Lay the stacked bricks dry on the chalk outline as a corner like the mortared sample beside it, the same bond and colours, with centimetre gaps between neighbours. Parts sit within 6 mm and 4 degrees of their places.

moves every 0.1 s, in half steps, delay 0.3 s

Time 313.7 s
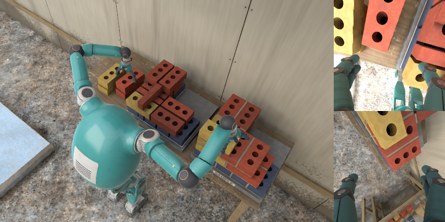C554 R597814422536593504583467545126t500425646i512574647m488574647e532789367 L437867590494600503590506457121t500570645i512432647m488432647e368799574

L436540573500510500500
L435534571500510500500
L435530571503512501500
L439524570503512501500
L446516561500510500500
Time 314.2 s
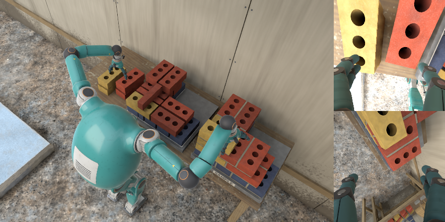C554 R597814422536593504583467545126t500425646i512574647m488574647e532789367 L420880609494600503585506448121t500570645i512432647m488432647e360803572

L465508541
L481504521
L493500508503502501500
hold
hold
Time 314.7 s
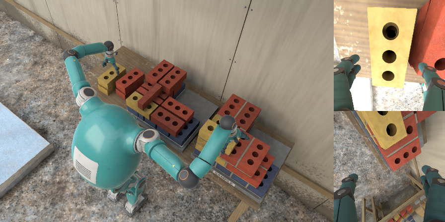C554 R597814422536593504583467545126t500425646i512574647m488574647e532789367 L405885625495600503580506441121t500570645i512432647m488432647e359807572

hold
hold
hold
L502500499
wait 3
L502510499
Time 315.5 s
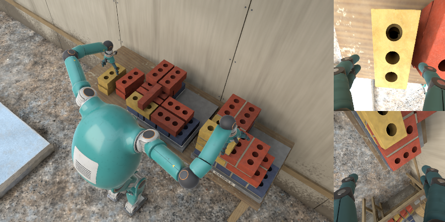C554 R597814422536593504583467545126t500425646i512574647m488574647e532789367 L404885626494600504580507440121t500570645i512432647m488432647e359807572

L502520499e506500504
L500538500
L501552502499498498500
L500562500
L500560500500500500500
L500544500
